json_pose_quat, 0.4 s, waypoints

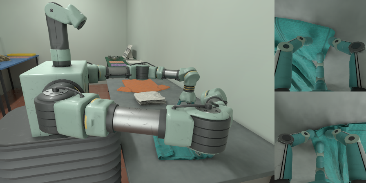R 565 -162 16, 0 0 -100, -70 71 0, 26, tips 0 -23 146, 18 10 146, -18 10 146. L 642 137 34, -1 0 -100, 98 22 -1, 38, tips 0 27 147, 24 -14 147, -23 -14 147. Base. Camera 153 -646 473, 22 92 -32, 97 -23 2
{"right": {"position": [0.565, -0.162, 0.016], "rotation": [0.000, -0.379, 0.925, 0.000], "gripper": 0.026, "thumb": [0.000, -0.023, 0.146], "index": [0.018, 0.010, 0.146], "middle": [-0.018, 0.010, 0.146]}, "left": {"position": [0.642, 0.137, 0.034], "rotation": [0.003, -0.626, -0.780, 0.003], "gripper": 0.038, "thumb": [0.000, 0.027, 0.147], "index": [0.024, -0.014, 0.147], "middle": [-0.023, -0.014, 0.147]}, "base": [0.000, 0.000, 0.000]}

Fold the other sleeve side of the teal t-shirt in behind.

{"right": {"position": [0.565, -0.162, 0.014], "rotation": [-0.001, -0.378, 0.926, 0.000], "gripper": 0.028, "thumb": [0.000, -0.022, 0.145], "middle": [-0.019, 0.010, 0.146]}, "left": {"position": [0.647, 0.137, 0.025], "rotation": [0.003, -0.625, -0.781, 0.002], "thumb": [0.000, 0.028, 0.146], "index": [0.024, -0.013, 0.147], "middle": [-0.024, -0.014, 0.146]}}
